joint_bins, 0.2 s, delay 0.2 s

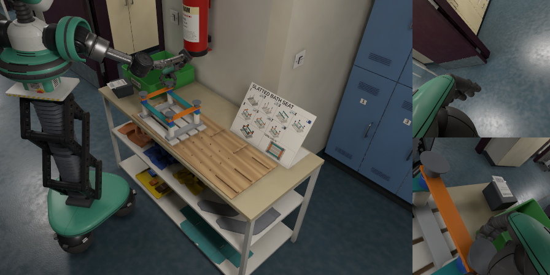R joints 21 57 -13 52 94 -92 -111, 376 -515 170, 1 0 -100, 13 99 0, 47, tips 15 16 124, 23 78 125, 7 77 125, -10 40 66, -22 40 59. L joints 28 121 -54 138 58 -26 54, 329 378 331, 0 0 -100, -100 -1 0, 96, tips 15 12 123, 21 -106 124, 4 -106 125, -13 -107 122, -28 -104 102. Torso joints 420. Base. Camera -1293 -977 1220, 76 10 -65, 15 -99 2

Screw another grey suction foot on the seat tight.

134 126 125 122 123 124 120 124 128 128 128 128 128 128 128 128 128 128 128 128 128 128 128 129 128 128 129 127 128 129 255 128 128 128 128 128 128 128 128 128 128 128 128 128 128 128 128 128 128 128
